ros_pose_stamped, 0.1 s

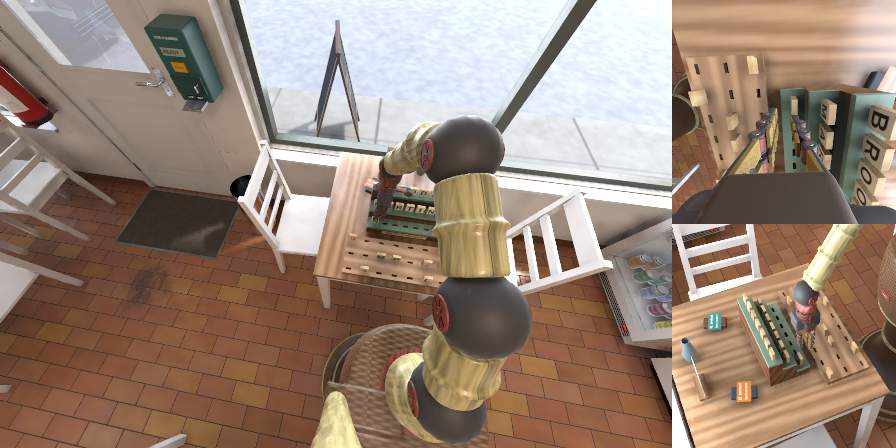R 621 125 896, 0 0 -100, 100 0 0, 20. Base. Camera 47 206 1756, 50 9 -86, 18 -98 0
pose: {position: {x: 0.6209, y: 0.1253, z: 0.8959}, orientation: {x: -0.706, y: -0.708, z: 0.001, w: 0.001}}
gripper: {position: 0.0199}
base: {forward: 0.0000, left: 0.0000, turn_left: 0.000}

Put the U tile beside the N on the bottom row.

pose: {position: {x: 0.5729, y: 0.1124, z: 0.8906}, orientation: {x: -0.706, y: -0.708, z: 0.003, w: 0.003}}
gripper: {position: 0.0261}
base: {forward: -0.0001, left: 0.0000, turn_left: 0.000}
